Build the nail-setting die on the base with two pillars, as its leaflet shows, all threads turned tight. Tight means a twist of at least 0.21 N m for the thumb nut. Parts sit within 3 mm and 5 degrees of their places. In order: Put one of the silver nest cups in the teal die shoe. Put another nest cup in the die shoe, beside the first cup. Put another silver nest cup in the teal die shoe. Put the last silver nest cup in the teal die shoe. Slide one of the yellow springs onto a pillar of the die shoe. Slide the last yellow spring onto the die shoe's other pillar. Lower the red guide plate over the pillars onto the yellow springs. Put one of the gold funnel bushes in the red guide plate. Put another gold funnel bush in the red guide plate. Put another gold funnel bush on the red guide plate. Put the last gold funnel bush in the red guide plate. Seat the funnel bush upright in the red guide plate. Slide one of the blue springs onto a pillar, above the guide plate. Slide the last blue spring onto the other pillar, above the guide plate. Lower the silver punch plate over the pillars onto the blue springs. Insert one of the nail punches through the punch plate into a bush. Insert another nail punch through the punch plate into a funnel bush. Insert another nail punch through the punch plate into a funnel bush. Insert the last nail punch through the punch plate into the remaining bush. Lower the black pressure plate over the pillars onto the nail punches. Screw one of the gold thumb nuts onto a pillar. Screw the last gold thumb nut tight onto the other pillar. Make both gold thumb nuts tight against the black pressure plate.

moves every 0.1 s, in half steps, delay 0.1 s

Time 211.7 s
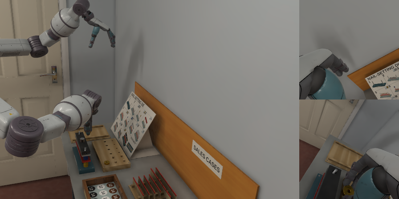C520 R420683619499600500477500597019t521538653i534578655m509577654e393628489 L429578703500600499411499455119t522514652i530370654m506370654e320590727

R445498540501482502500
R464504526501488502500
R482506513
hold
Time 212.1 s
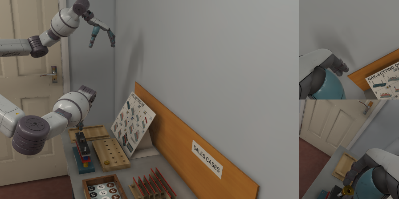C520 R408682628499600500463500593019t521538653i534578655m509577654e395631496 L429578703500600499411499455119t522514652i530370654m506370654e320590727

hold
R500500500
hold
hold
R499508498
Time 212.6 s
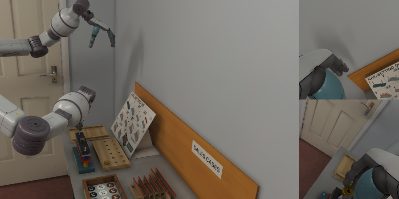C520 R407683628499600500463500593019t521538653i534578655m509577654e395631497 L429578703500600499411499455119t522514652i530370654m506370654e320590727

R500516497499500498500
R500518497
R500512500
R500506500
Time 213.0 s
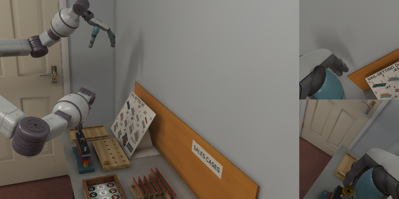C520 R407686628499600499463500593019t521538653i534578655m509577654e395632497 L429578703500600499411499455119t522514652i530370654m506370654e320590727

R501504502
hold
R498500501
R497502500
